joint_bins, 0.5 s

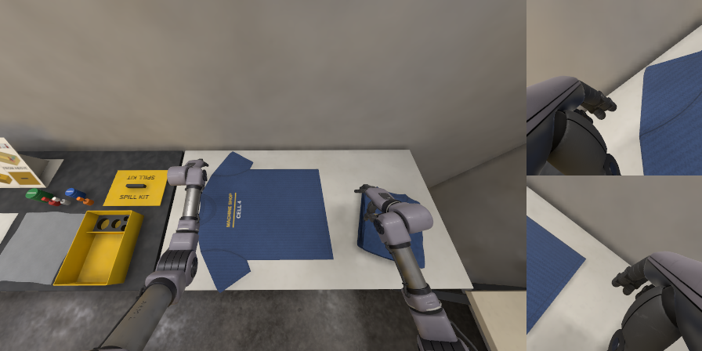R joints -9 36 116 26 -66 16, 446 -408 239, 0 0 -100, 100 0 0, 96, tips 15 -12 123, 26 105 124, 5 106 125, -16 106 122, -40 102 103. L joints 26 4 65 4 -54 -1, 627 303 146, 0 0 -100, -100 -1 0, 96, tips 15 12 123, 26 -105 124, 5 -106 125, -16 -106 122, -40 -102 103. Torso joints 663. Base. Head 0 63. Camera 223 0 936, 45 0 -89, 0 -100 0

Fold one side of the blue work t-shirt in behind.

128 130 130 129 126 130 255 128 128 128 128 128 128 128 128 128 128 128 128 128 128 128 128 128 131 128 125 128 255 128 128 128 128 128 128 128 128 128 128 128 128 128 128 128 93 128 128 128 128 128
